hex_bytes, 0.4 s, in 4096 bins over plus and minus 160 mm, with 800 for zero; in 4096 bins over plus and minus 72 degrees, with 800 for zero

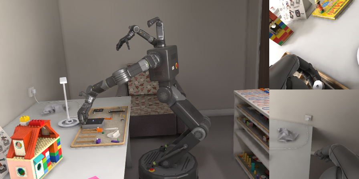R -123 218 2477, -12 91 -40, -96 0 29, 96, tips 15 -12 123, 21 106 124, 4 106 125, -13 107 122, -28 104 102. L -399 640 1723, -1 100 4, 53 -3 85, 17, tips 17 -27 124, 25 -60 127, 6 -57 124, -10 -43 56, -22 -42 51. Base. Camera 696, -2 24 97, 100 7 0

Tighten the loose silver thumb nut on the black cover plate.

8008008008008008000008008008008008008008008008008008008008008008008117F67F28087FE7EEFB3800800800800800800800800800800800800800800800800800800
